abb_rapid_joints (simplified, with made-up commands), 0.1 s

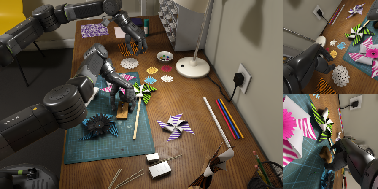R joints 119 -16 -100 59 -118 114 -111, 593 42 773, -16 -60 -79, 97 -26 0, 35, tips 15 12 125, 15 81 125, 6 44 74, -10 41 65, -21 39 59. L joints 121 50 -86 70 101 -67 -15, 694 305 838, 0 0 -100, -82 58 0, 13, tips 15 -30 124, 16 -56 125, 4 -60 120, -10 -40 66, -21 -40 60. Torso joints 77. Camera 520 -628 1454, 16 72 -68, 98 -22 0
T_ROB_R: MoveAbsJ [119.1,-16.2,-100.3,59.5,-118.4,114.0,-110.8], v10, fine, tool0;
T_ROB_R: g_MoveTo 34.9;
T_ROB_R: Set_thumb [14.9,12.4,124.5];
T_ROB_R: Set_index [14.8,81.1,125.4];
T_ROB_R: Set_middle [6.3,43.5,74.1];
T_ROB_R: Set_ring [-9.9,40.7,65.4];
T_ROB_R: Set_little [-21.1,39.3,59.0];
T_ROB_L: MoveAbsJ [120.9,50.0,-86.4,70.4,101.4,-67.1,-15.1], v10, fine, tool0;
T_ROB_L: g_MoveTo 12.7;
T_ROB_L: Set_thumb [15.2,-30.0,124.2];
T_ROB_L: Set_index [16.5,-55.6,125.0];
T_ROB_L: Set_middle [4.2,-59.8,120.3];
T_ROB_L: Set_ring [-9.6,-40.0,65.8];
T_ROB_L: Set_little [-21.3,-39.6,59.6];
Set_torso [77.4];

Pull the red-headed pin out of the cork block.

T_ROB_R: MoveAbsJ [122.0,-16.2,-98.9,59.2,-117.1,115.3,-112.6], v150, fine, tool0;
T_ROB_R: g_MoveTo 35.0;
T_ROB_R: Set_thumb [14.9,12.8,124.5];
T_ROB_R: Set_index [14.8,81.3,125.4];
T_ROB_R: Set_middle [6.3,43.6,74.3];
T_ROB_R: Set_ring [-10.0,40.7,65.4];
T_ROB_R: Set_little [-21.4,39.3,58.5];
T_ROB_L: MoveAbsJ [120.9,50.0,-86.4,70.5,101.4,-67.1,-15.1], v10, fine, tool0;
T_ROB_L: g_MoveTo 13.8;
T_ROB_L: Set_thumb [15.3,-29.8,124.2];
T_ROB_L: Set_index [16.4,-55.7,125.0];
T_ROB_L: Set_middle [4.2,-62.8,123.3];
T_ROB_L: Set_little [-21.1,-39.6,59.8];
